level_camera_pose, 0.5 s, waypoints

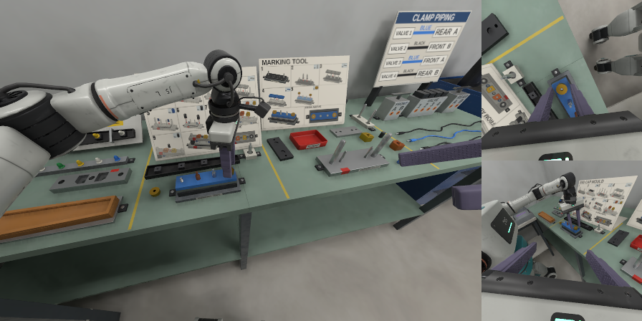R 273 172 152, -86 47 21, 41 38 83, 128. L -34 348 332, 0 100 0, -14 0 -99, 44. Base. Head 2 44. Camera 428, 0 70 72, 100 0 0
R568543288414547521541538583128 L491587333500600500486500401044 B500500500 E500500

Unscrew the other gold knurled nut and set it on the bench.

L491591333500600500486500401017
